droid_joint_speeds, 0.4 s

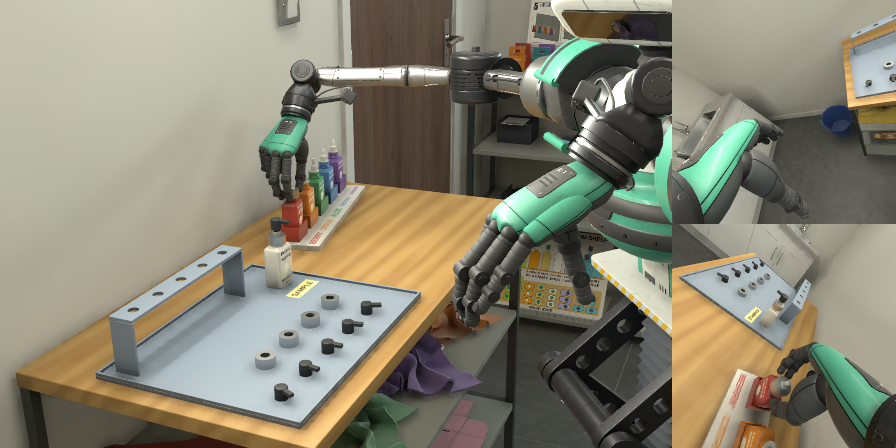R joints 86 75 -78 56 123 -80 -78, 498 -538 108, 0 0 -100, 58 81 0, 37, tips 15 21 124, 24 73 125, 7 73 125, -10 40 66, -21 39 59. L joints 1 70 47 133 80 -101 28, 369 363 275, 0 0 -100, -100 0 0, 96, tips 15 12 123, 21 -106 124, 4 -106 125, -13 -107 122, -28 -104 102. Torso joints 230. Base. Camera 653 1094 636, -14 -93 -34, -99 16 -3

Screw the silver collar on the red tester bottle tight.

[0.00, 0.00, 0.00, 0.00, 0.00, 0.00, 0.00, 0.66, 0.000, 0.010, 0.000, 0.000, -0.010, 0.000, 0.000, -0.008, 0.000, 0.000, 0.000, 0.000, 0.000, 0.000, 0.000, 0.00, 0.00, 0.01, 0.00, 0.00, 0.00, 0.00, 0.00, 0.000, 0.000, 0.000, 0.000, 0.000, 0.000, 0.000, 0.000, 0.000, 0.000, 0.000, 0.000, 0.000, 0.000, 0.000, 0.000, 0.000, 0.000, 0.000]
